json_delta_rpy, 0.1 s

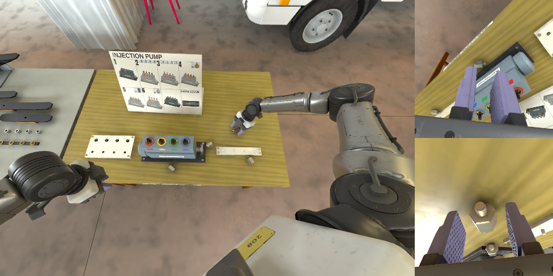R 413 -382 29, 2 38 -93, -100 2 -1, 50. L 424 205 319, 0 0 -100, 100 -2 0, 20. Base. Camera 207 -32 792, 31 -21 -93, -57 -82 0

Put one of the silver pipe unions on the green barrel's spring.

{"right": {"position": {"x": 0.2, "y": 0.4, "z": -1.0}, "grip": 0.48}}
